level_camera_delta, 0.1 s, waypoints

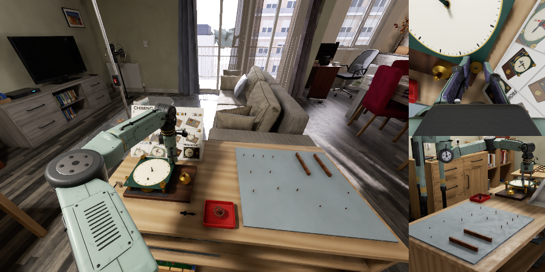R -159 511 571, 0 100 1, -27 -1 96, 27. Base. Camera 605, 0 56 83, 100 0 0

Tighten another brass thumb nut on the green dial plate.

R501501500499520500491 B500500500
